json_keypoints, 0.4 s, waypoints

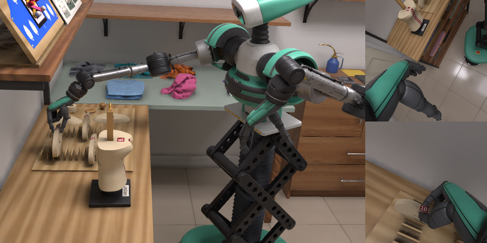R 741 -273 128, 11 24 -96, 93 -38 1, 5, tips 15 31 124, 17 58 126, 7 44 64, -10 41 58, -21 40 52. L 339 494 362, -23 27 -93, -60 72 36, 96, tips 15 12 123, 21 -106 124, 4 -106 125, -13 -107 122, -28 -104 102. Base. Camera 1071 1352 910, -44 -80 -41, -89 45 6
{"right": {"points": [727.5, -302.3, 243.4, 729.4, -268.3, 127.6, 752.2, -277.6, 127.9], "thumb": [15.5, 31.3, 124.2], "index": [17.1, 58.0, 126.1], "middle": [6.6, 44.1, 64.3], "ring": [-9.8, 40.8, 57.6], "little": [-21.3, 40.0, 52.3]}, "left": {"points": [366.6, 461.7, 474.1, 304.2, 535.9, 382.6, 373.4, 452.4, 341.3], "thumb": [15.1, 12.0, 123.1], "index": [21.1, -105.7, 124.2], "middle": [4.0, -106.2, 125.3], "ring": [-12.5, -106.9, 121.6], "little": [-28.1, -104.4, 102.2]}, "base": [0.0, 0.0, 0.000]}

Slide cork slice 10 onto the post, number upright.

{"right": {"points": [700.7, -280.7, 326.5, 713.9, -252.3, 210.2, 732.3, -259.8, 212.2], "thumb": [16.9, 47.0, 119.4], "index": [18.8, 41.8, 119.8], "middle": [6.6, 45.1, 62.6], "ring": [-9.7, 42.4, 56.0], "little": [-21.2, 41.1, 51.4]}, "left": {"points": [365.9, 461.8, 474.2, 303.7, 536.1, 382.7, 372.8, 452.6, 341.4]}, "base": [0.0, -0.1, 0.000]}
